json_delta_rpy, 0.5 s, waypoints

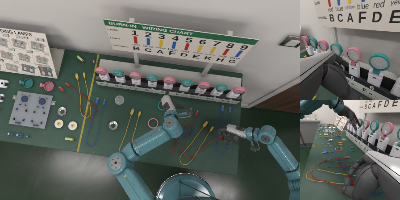R 446 -24 116, -47 40 -79, 64 76 0, 1, tips 18 34 107, 18 57 108, 6 44 68. L 605 244 195, 47 -40 -79, -64 -77 0, 72, tips 15 12 123, 16 -106 124, 6 -44 74. Base. Camera 291 333 1357, 24 3 -97, 15 -99 1

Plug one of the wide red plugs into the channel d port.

{"right": {"position": {"x": -16.7, "y": 9.3, "z": -20.7}, "rotation": {"roll": 0.0, "pitch": 0.0, "yaw": -3.8}, "grip": 0.00, "thumb": {"thumb_x": 0.1, "thumb_y": 2.8, "thumb_z": -1.5}, "index": {"index_x": 0.0, "index_y": -2.5, "index_z": -1.4}, "middle": {"middle_x": 0.0, "middle_y": 0.1, "middle_z": 0.3}}, "left": {"position": {"x": -15.9, "y": -5.8, "z": -20.6}, "rotation": {"roll": 0.0, "pitch": 0.3, "yaw": 6.2}, "thumb": {"thumb_x": 0.0, "thumb_y": -0.3, "thumb_z": 0.1}, "index": {"index_x": 0.2, "index_y": -0.1, "index_z": 0.4}, "middle": {"middle_x": -0.3, "middle_y": 0.3, "middle_z": 0.3}}, "base": {"forward": 0.1, "left": -0.4, "turn_left": 0.0}}
